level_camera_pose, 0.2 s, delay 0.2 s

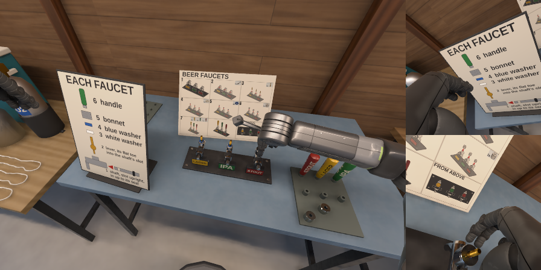R 214 494 410, 0 100 -1, 46 1 89, 36, tips 15 21 124, 24 72 125, 7 73 125, -10 41 66, -21 39 60. L -323 196 221, 0 100 0, 16 0 -99, 96, tips 15 12 123, 21 -106 124, 4 -106 125, -13 -107 122, -28 -104 102. Base. Head -9 45. Camera 620, 0 71 70, 100 0 0
R553623352500600499546501589036t500500500i500500500m500500500r500500500l500500500 L419549305500600500516500401096t500500500i500500500m500500500r500500500l500500500 B500500500 E500500

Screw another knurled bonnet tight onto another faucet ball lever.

R554620352500600499547501589036
